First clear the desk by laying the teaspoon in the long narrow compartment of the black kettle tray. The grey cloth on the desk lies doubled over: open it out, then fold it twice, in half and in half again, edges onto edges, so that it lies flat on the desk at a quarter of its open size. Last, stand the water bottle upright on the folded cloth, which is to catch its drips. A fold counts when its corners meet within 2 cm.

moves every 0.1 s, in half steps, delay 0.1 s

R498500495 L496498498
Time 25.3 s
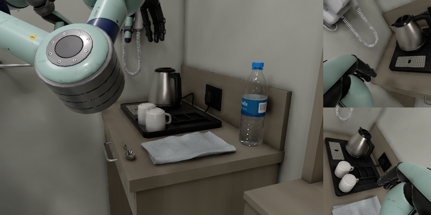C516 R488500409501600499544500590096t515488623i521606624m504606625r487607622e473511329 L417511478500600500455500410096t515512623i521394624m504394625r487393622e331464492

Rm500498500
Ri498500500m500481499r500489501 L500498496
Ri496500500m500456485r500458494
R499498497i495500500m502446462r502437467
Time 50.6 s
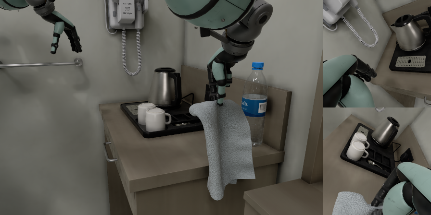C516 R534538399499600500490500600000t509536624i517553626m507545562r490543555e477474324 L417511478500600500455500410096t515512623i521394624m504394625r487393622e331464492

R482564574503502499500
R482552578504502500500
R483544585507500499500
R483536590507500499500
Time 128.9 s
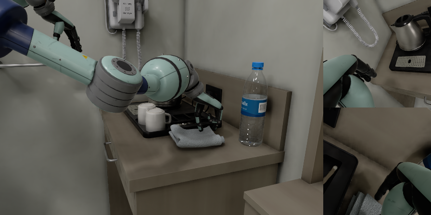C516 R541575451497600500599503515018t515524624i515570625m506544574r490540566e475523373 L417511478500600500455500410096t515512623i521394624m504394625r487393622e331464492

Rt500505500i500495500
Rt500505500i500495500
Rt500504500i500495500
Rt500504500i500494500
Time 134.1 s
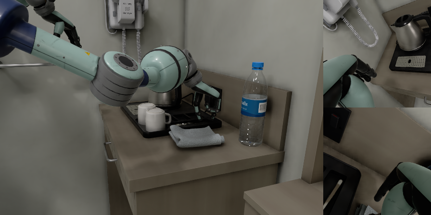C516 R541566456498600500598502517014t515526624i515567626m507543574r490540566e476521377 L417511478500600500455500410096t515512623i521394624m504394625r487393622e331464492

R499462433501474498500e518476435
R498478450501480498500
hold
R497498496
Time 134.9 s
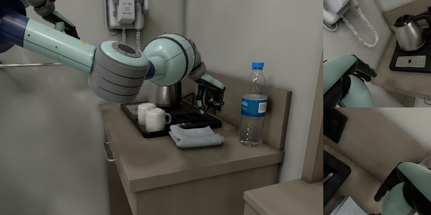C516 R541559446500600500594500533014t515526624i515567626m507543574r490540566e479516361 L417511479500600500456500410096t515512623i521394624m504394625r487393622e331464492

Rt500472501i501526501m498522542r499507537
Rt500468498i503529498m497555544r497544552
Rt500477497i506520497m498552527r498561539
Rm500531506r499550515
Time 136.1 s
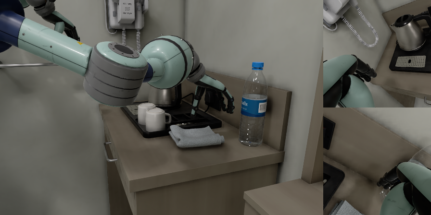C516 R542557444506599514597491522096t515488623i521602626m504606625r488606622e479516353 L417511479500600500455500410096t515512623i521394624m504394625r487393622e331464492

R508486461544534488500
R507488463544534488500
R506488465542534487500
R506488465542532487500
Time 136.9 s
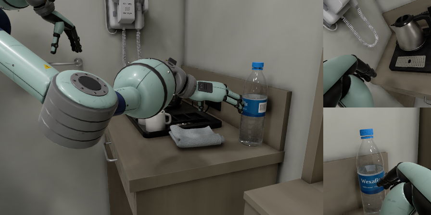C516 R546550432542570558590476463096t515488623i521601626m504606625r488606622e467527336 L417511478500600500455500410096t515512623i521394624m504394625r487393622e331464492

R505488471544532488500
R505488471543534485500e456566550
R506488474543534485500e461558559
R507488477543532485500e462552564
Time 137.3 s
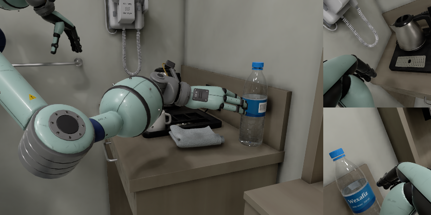C516 R549547426563545563576483437096t515488623i521601626m504606625r488606622e457541339 L417511478500600500455500410096t515512623i521394624m504394625r487393622e331464492

R507486477542532487500
R506488478537528489500e464542574
R502492486521518493500
R499498493508506497500
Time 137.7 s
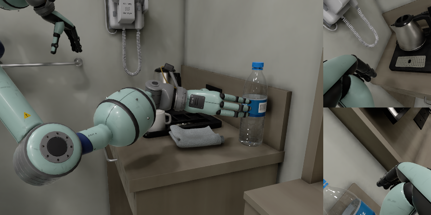C516 R551544421580520557558498419096t515488623i521601626m504606625r488606622e448551349 L417511478500600500455500410096t515512623i521394624m504394625r487393622e331464492

hold
hold
hold
hold
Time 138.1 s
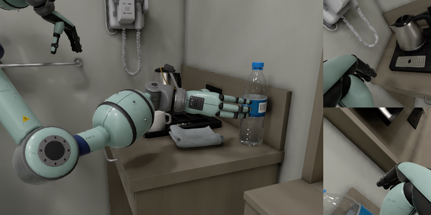C516 R551544420582517555556500417096t515488623i521601626m504606625r488606622e447552351 L417511478500600500455500410096t515512623i521394624m504394625r487393622e331464492

hold
hold
hold
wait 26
R524504514
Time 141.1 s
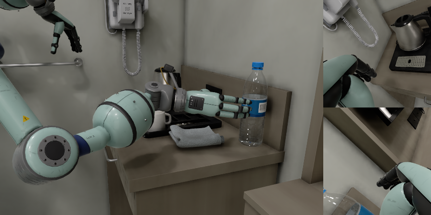C516 R551544421582517555556500417096t515488623i521601626m504606625r488606622e447552350 L417511478500600500455500410096t515512623i521394624m504394625r487393622e331464492

R551510532
R563512539
R560512540
R554508535e539470576
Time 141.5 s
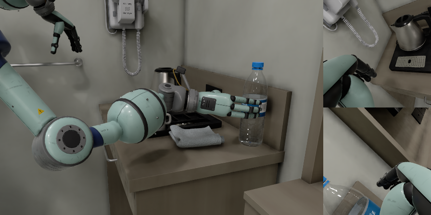C516 R562546427582517555556500417096t515488623i521601626m504606625r488606622e451550359 L417511478500600500455500410096t515512623i521394624m504394625r487393622e331464492

R548506530e536466573
R540504524e530468568
R531504519
R515502510
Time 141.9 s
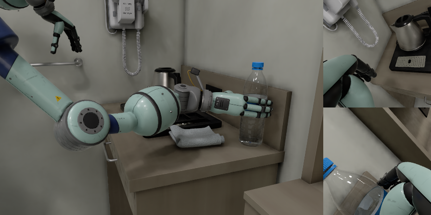C516 R572548434582517555556501417096t515488623i521601626m504606625r488606622e458545370 L417511478500600500455500410096t515512623i521394624m504394625r487393622e331464492

R504500502500500500500
R497498496
hold
hold
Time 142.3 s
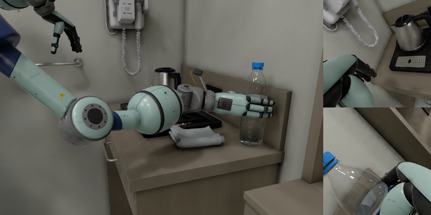C516 R574549435582517555556500417096t515488623i521601626m504606625r488606622e459543373 L417511478500600500455500410096t515512623i521394624m504394625r487393622e331464492

hold
Rt500507501i500501500m500498500r500498500
Rt500509501i500498500m500495500r500495500
Rt500508501m500495500r500495500
Rt500506500i500497500m500495500r500495500
Rt500505500i500496500m500495500r500495500
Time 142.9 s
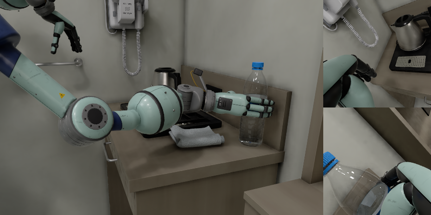C516 R574549435582517555556500417089t515497624i521599626m504602625r488602622e459543373 L417511478500600500455500410096t515512623i521394624m504394625r487393622e331464492

Rt500505500m500495500r500495500
Rt500506500i500497499m500495500r500495500
Rt500506500i500497499m500495500r500495500
Rt500506500i500496500m500495500r500495500
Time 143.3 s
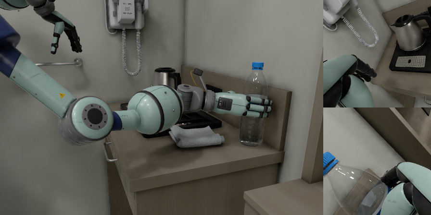C516 R574549435582517555556500417077t515503624i521595626m504596625r488596622e459543373 L417511478500600500455500410096t515512623i521394624m504394625r487393622e331464492

Rt500501500i500494500m500495500r500495500
Ri500494500m500495500r500495500
Ri500495500m500495500r500495500
Ri500499500m500495500r499500500
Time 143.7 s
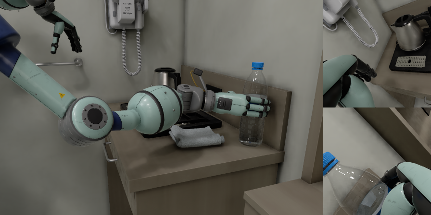C516 R574549435582517555556500417068t515506624i521588625m504589625r488590622e459543373 L417511478500600500455500410096t515512623i521394624m504394625r487393622e331464492

Rt500506500i500497500m500499500r500499500
Rt501515500i500493500m500498500
Rt501523499i500488500m500496500r500497500
Rt501523498i500488500m500494499
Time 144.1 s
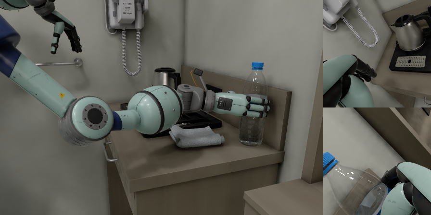C516 R574549435582517555556500417066t515506624i521587625m504588625r488589622e459543373 L417511478500600500455500410096t515512623i521394624m504394625r487393622e331464492

Rt501523498i500486500m500492499r500496500
R498492495i500486499r500496500
R498476495r500496500
R498454495r500496500
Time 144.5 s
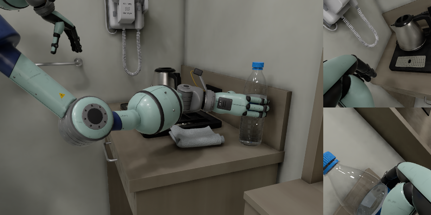C516 R574548435582517555556500417060t515510625i521585626m504586625r487587622e459543373 L417511478500600500455500410096t515512623i521394624m504394625r487393622e331464492

R497430496
R495428496
R495452496
Rt505520497r501496500
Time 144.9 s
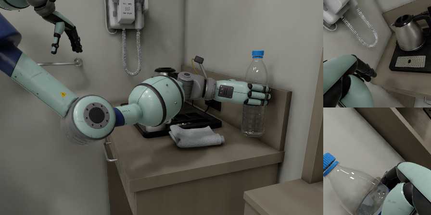C516 R574538435582518555556501417059t513511624i521584625m504585625r487587622e460542372 L417511478500600500456500410096t515512623i521394624m504394625r487393622e331464492

hold
hold
R462492501
R426488506498500499500e477522502
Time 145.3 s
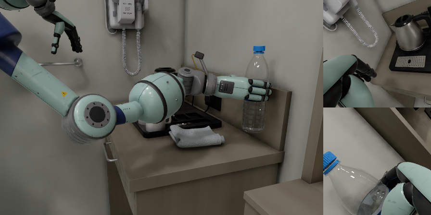C516 R574537435582517555556501417058t514511624i521584625m504585625r488586622e461542372 L417511478500600500455500410096t515512623i521394624m504394625r487393622e331464492

R408490511e470526501
R411490510498500499500e470524508
R412492511497500501500e468524511
R412492511e469522514
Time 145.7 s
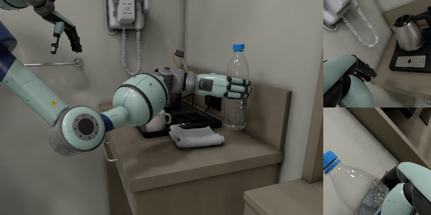C516 R558535438582518555556499417058t515511624i521584625m504585625r488586622e454548368 L417511478500600500455500410096t515512623i521394624m504394625r487393622e331464492

R412490511e468520516
R413490509498500499500e469518518
R425498508e471516519
R439508506e478514518
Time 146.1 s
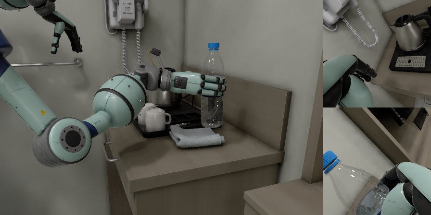C516 R542535441581519555556499417058t515511624i521584625m504585625r488586622e446553367 L417511479500600500456500410096t515512623i521394624m504394625r487393622e331464492

R465520503
R485530499
R495530497
R497522496500500500500
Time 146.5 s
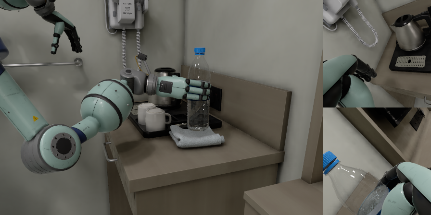C516 R532539442582520554556498417058t515511624i521584625m504585625r488586622e441557366 L417511478500600500455500410096t515512623i521394624m504394625r487393622e331464492

R497518496
R497514496t504519498i499488499r499496500
hold
R497500496
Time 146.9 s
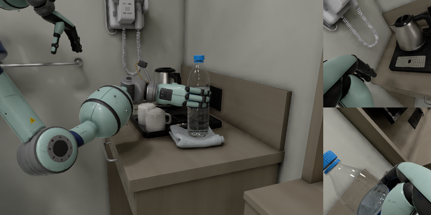C516 R532544442582520554556497417058t515511624i521584625m504585625r487586622e440557366 L417511478500600500455500410096t515512623i521394624m504394625r487393622e331464492

hold
hold
R496500498t502514499i500491500m500496500r500497500
Rt501505500i500497500m500499500r500499500
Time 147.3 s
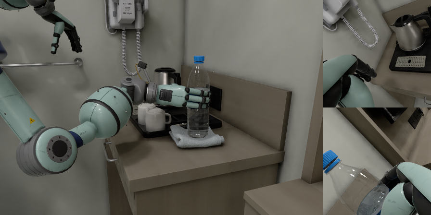C516 R532545442582520554556497417058t515511624i520584625m504585625r487586622e440557366 L417511478500600500455500410096t515512623i521394624m504394625r487393622e331464492

Rt500499500i500501500m500501500r500501500
hold
R499498497m500501500r500501500
Rt501500500i500501500m500501500r500501500
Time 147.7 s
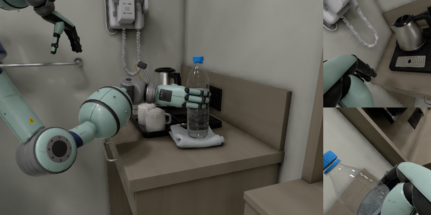C516 R531545442582520554556497417063t515508624i520586625m503586625r487587622e440558366 L417511478500600500455500410096t515512623i521394624m504394625r487393622e331464492

Rt501499500i500503500m500503500r500503500
Rt501494500i500506500m500507500r500507500
Rt501489500i500509500m500509500r500509500
Rt500489500i501510500m501510500r501510500
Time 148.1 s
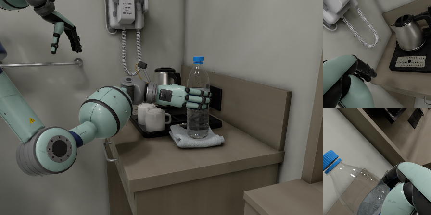C516 R532545442582520554556497417069t515506624i520589625m503590626r487591622e440557366 L417511478500600500455500410096t515512623i521394624m504394625r487393622e331464492

Rt500490500i501509500m501509500r501509500
Rt500491499i501509499m500509500r501508500
Rt500493499i500506499r500506499
hold
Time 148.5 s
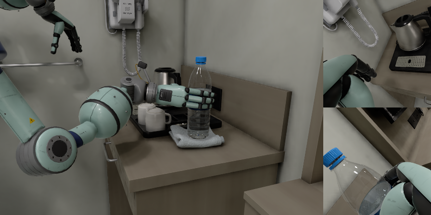C516 R531545442582520554556497417096t515491624i521603625m504603626r488604622e440557366 L417511478500600500455500410096t515512623i521394624m504394625r487393622e331464492

hold
hold
R496498494
R477492482
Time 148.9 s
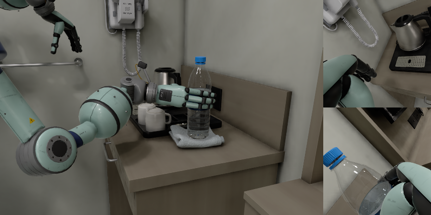C516 R531545442582520554556497417096t515488623i521606624m504606626r487607621e440557366 L417511478500600500455500410096t515512623i521394624m504394625r487393622e331464492

R459486469e490504489
R449482462e486506482
R449480462e484506483
R451482463e482508487
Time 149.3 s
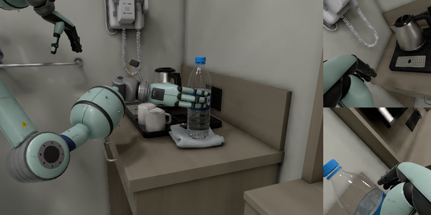C516 R524542438581520554556497417096t515488623i521605624m504606626r487607621e437559360 L417511478500600500455500410096t515512623i521394624m504394625r487393622e331464492

R453482464500502500500e484506488
R453476464
R456464468
R459450469
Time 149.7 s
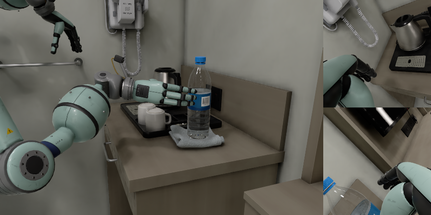C516 R514538431582520554556497417096t515488623i521605624m504606626r487607621e432560353 L417511478500600500455500410096t515512623i521394624m504394625r487393622e331464492

R463438471e507500512
R464430474e514498518
R469434476e516498526
R481456484
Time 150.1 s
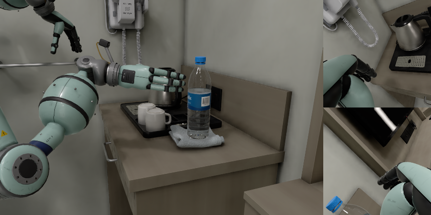C516 R506526425582520554556497417096t515488623i521605624m504606626r487607621e431561352 L417511478500600500455500410096t515512623i521394624m504394625r487393622e331464492

hold
hold
hold
hold
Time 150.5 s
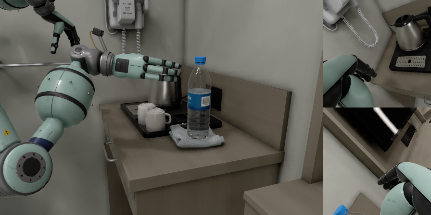C516 R503521424582520554556497417096t515488623i521605624m504606626r487607621e432560353 L417511478500600500455500410096t515512623i521394624m504394625r487393622e331464492

hold
hold
hold
hold
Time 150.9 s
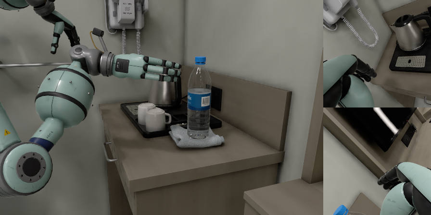C516 R503521424582520554556497417096t515488623i521605624m504606626r487607621e432560353 L417511478500600500455500410096t515512623i521394624m504394625r487393622e331464492

hold
hold
hold
hold
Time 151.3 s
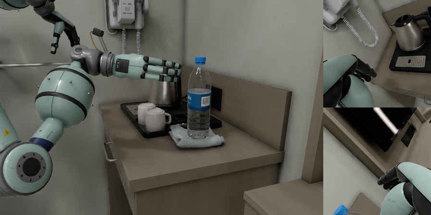C516 R503521424582520554556497417096t515488623i521605624m504606626r487607621e432560353 L417511478500600500455500410096t515512623i521394624m504394625r487393622e331464492

done
